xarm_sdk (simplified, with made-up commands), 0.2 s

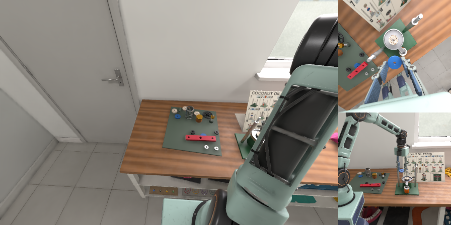R 415 -338 224, 0 1 -100, -44 -90 -1, 45. Base. Camera 1 139 737, 70 4 -71, 6 -100 0
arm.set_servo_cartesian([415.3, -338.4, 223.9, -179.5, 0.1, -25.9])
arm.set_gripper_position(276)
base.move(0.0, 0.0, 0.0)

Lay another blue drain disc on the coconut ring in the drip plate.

arm.set_servo_cartesian([447.1, -369.7, 220.0, -179.9, -0.4, -25.9])
arm.set_gripper_position(254)
base.move(-0.1, -0.1, 0.0)
